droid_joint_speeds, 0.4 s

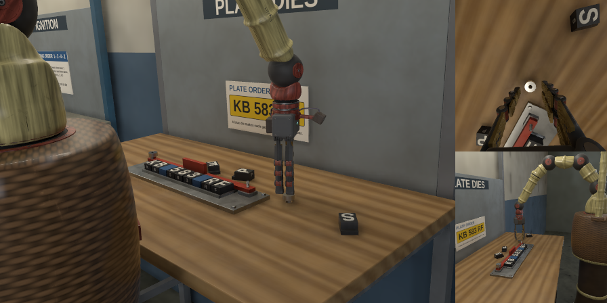R joints -20 38 41 70 0 31 -121, 612 210 54, -1 0 -100, -64 -77 1, 50. Torso joints 415. Base. Camera 102 -738 440, 34 90 -27, 93 -37 -6

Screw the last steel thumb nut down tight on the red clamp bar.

[0.00, 0.12, 0.01, -0.08, 0.01, -0.06, 0.01, 0.70, 0.000, 0.000, 0.000, 0.000]
